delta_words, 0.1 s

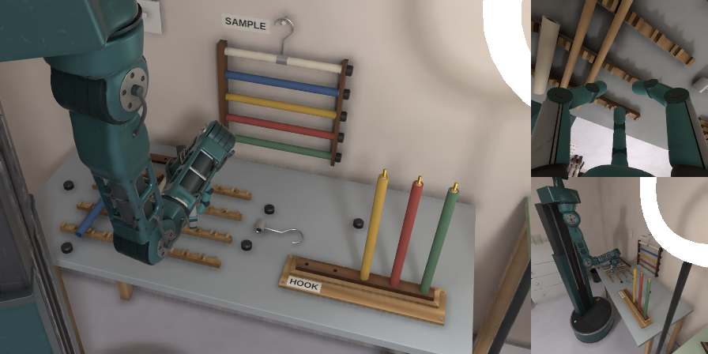R -155 964 1005, -1 100 0, 96 1 -28, 41, tips 0 -29 152, 25 14 152, -25 15 152. Base. Camera 1759, 1 64 76, 100 -2 0

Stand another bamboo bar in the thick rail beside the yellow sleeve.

R left 3 up 1 near 1 tipaway 0 open 1t500500500i501500501m500500500 B461500501
